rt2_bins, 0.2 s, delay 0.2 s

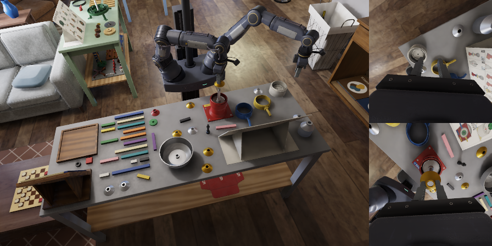R 436 82 281, 0 0 -100, 82 -57 0, 26. L 460 551 233, 1 0 -100, 87 -50 0, 36. Base. Camera 1372 -247 1151, -62 6 -78, 21 98 -8

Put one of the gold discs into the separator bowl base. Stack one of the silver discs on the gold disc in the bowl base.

0 129 128 120 128 128 128 255 136 128 120 130 126 120 171 128 128 128
